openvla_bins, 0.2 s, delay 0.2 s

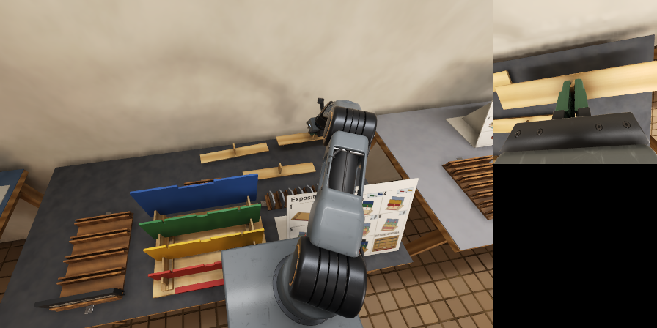R 304 -151 1005, -8 19 98, 98 -15 11, 5. Base. Camera 848, 0 -58 -81

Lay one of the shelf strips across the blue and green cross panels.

125 125 120 128 128 128 0 128 128 128
